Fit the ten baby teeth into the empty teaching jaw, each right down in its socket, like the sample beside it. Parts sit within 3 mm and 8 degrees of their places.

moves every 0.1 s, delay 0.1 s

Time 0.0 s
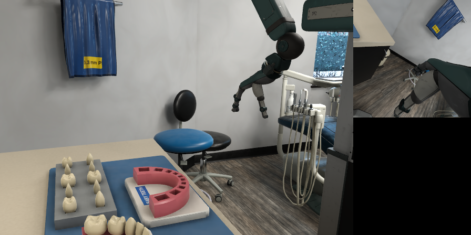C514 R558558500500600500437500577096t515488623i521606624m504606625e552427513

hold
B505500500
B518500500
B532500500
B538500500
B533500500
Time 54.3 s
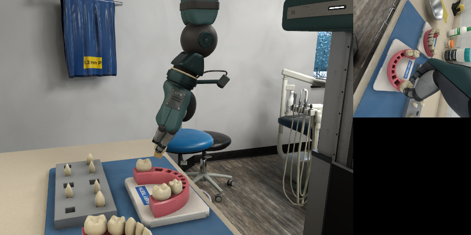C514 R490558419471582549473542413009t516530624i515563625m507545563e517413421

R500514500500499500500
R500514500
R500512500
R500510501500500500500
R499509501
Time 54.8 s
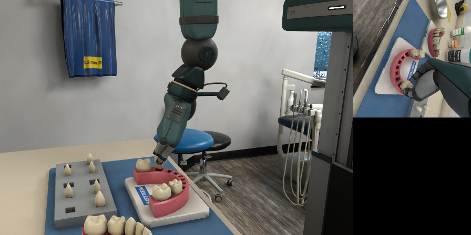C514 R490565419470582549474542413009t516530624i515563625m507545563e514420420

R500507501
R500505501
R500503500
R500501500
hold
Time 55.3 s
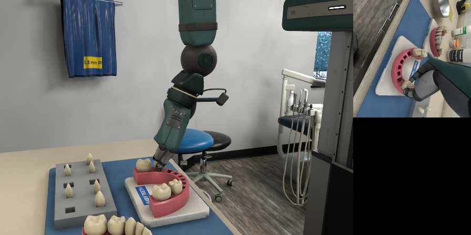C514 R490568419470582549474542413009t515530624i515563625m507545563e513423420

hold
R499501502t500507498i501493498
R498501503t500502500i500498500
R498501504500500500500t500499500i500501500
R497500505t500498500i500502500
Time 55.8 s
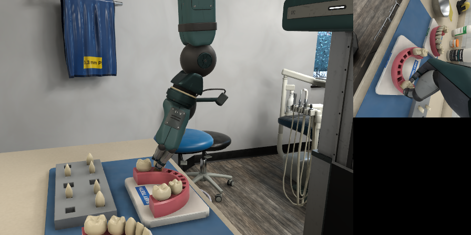C514 R490568420470582549474543413011t515529624i515564625m507545563e513423421

R498499504500500500500
R498496502i500502500m500500501
R499490501t500499500i500502500m500499505
R498485499499502500500m500498507
R495486496497507499500i500501500m500499507
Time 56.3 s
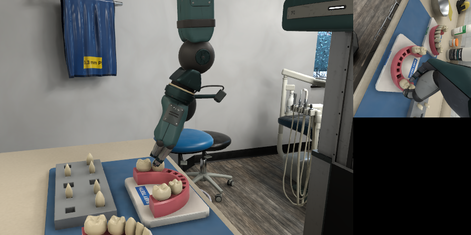C514 R489565421470581550473543414013t515527624i515566625m507544566e513421422

R491490492495512498500
R486494488493515497500m499501504
R484496486493516497500m500500502
R483497484492516497500m500500502
R482498483492517498500m500500502
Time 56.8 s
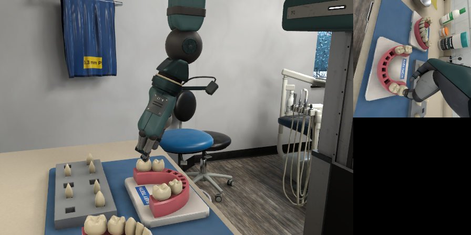C514 R483561416485587546455536418014t515527624i515567625m506543573e515417421

R482500482492517498500
R482501482492517497500
R482502482492516497500
R481502483492516497500
R482503483492516498500
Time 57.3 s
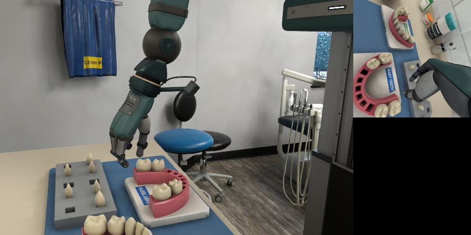C514 R475562407502593536434528430014t515527624i515567625m506543574e515419419

R482503483492517498500
R483505483492517497500
R482505484493517497500
R483506485493516497500
R484506486493516498500
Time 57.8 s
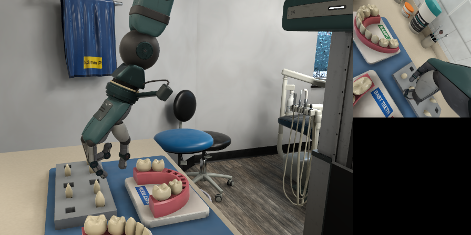C514 R466564398515597520417524450014t515527624i515567625m506543574e513425417

R488507488493515498500
R491506491494513498500
R494506495496509499500
R496505497498505500500
R499503499499503500500
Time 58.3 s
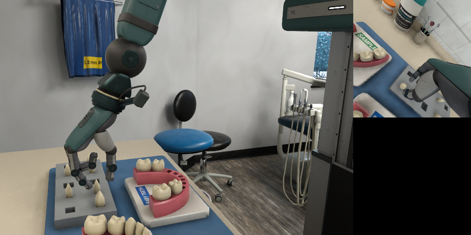C514 R461568392522597507408523467014t515527624i515567625m506543574e512431416

hold
R500500500500500500500
hold
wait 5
R500504501t500501500i500498500
R499509501t501505499i501494499m500500498
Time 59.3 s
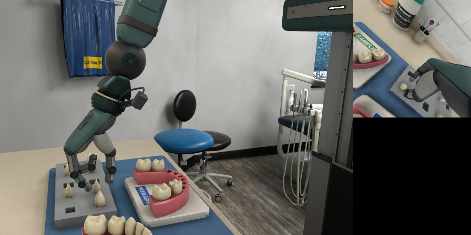C514 R461568392522597506408523468014t515527624i515567625m506543574e512432416

R499514501t500501500i500498500m500501500
R500515500t500504499i500496499m500500499
R501513500t499498501i499503501m500500501
R501510500t500498501
R500506500
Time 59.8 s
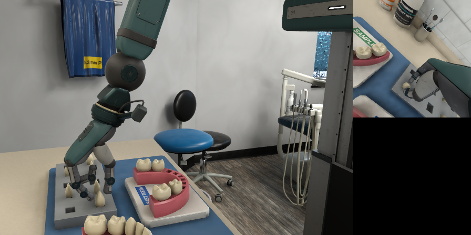C514 R460574392522597506408523468009t515530623i515564625m506543573e511438416

R499503500
hold
hold
hold
Rt500506500i501493500
R501500500
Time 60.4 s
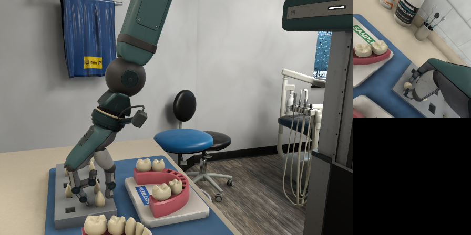C514 R460576392522597506408523468012t515528624i515566626m506543574e511439416

Rt500505500i501493500
Rt500501500i500497499
Rt500504499i500494498m500500499
Rt501509497i501490497m500500497
Rt501512496i502489496
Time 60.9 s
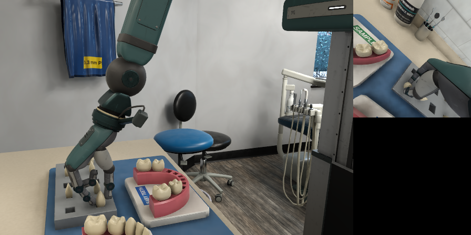C514 R461576392522597506408523468006t515531625i516560626m506543574e511439415

Rm500500497
Ri502489497m500500497
Rm500500497
Rm500500497
hold
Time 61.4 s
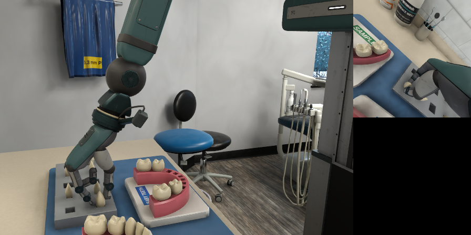C514 R461576392522597506408523468004t515533624i516560626m507544569e511439415

Ri502488496m500500497
R501498500
R501495500m500500497
R500491500
R502485501499502500500
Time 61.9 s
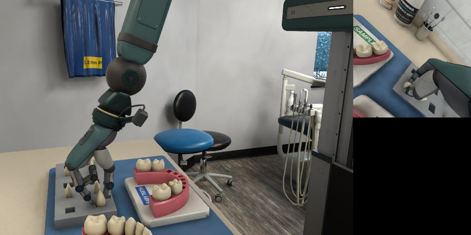C514 R461575392522597506408523468004t515533624i516560626m507544565e511438415

R507479503498505499500m500501498
R516477506496509498500
R525478509494514498500
R534481512493517497500
R538484513493518497500
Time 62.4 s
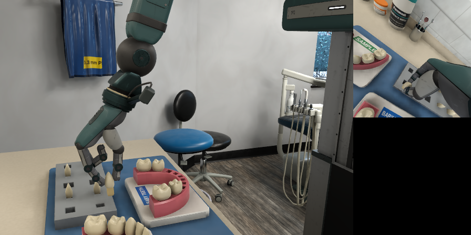C514 R467566394523597498405522479005t515533624i516560626m507545563e513427417

R539486513493518497500
R540487513492518497500
R540489513492518497500
R539492513492518497500
R535495511493517497500
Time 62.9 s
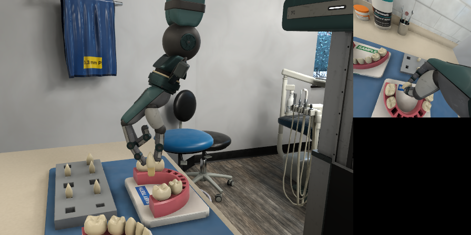C514 R487558400523594477404526507005t515533624i516560626m507545563e517415419

R529498509494515497500
R520501506495511497500
R512503504497508498500
R506504502498504499500
hold
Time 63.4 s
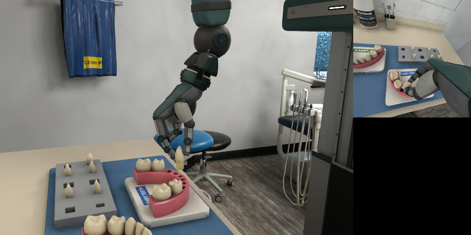C514 R500557404520590462409531527005t515533624i516560626m507545563e518413419

hold
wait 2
R500500500500500500500
Rt502511497i501489496
hold
hold
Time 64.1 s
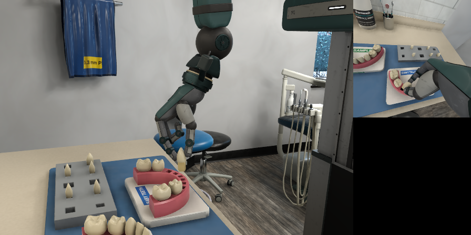C514 R500558404520590461409532528005t515533624i516560626m507545563e517414419

hold
R500504501499502500500
R500508502499503499500
R500513502
R500515501500501500500
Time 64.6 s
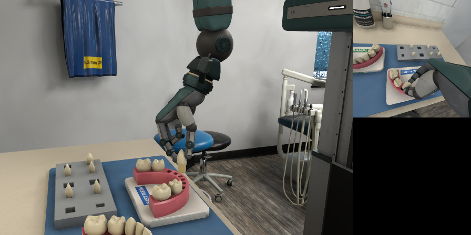C514 R500559404519590460410532530005t516533624i516560626m507545563e516416419

R500514501
R500512501
R500510500
R500508499
R499506499
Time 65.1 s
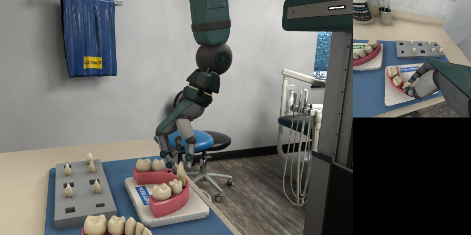C514 R500566404519590460410533530005t516533624i516560626m507545563e514423418

R500505499500500500500
hold
hold
hold
R500501499
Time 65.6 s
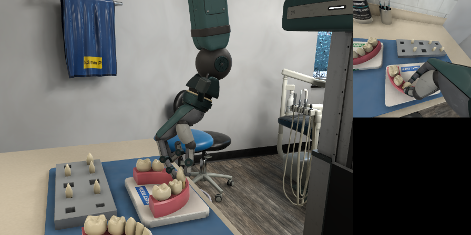C514 R500568404519590460410533530005t516532624i516560626m507545563e513425418

R500502498
R500503497
R500503497
R501504497500500500500
R501505498
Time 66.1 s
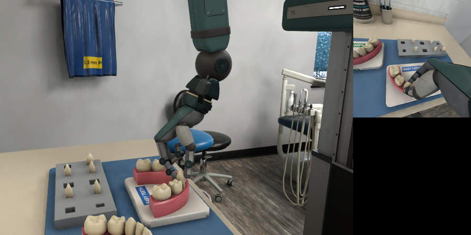C514 R500569403519589460410533530005t516532624i516559625m507545563e513425417

R501505498
R501504498
hold
hold
hold
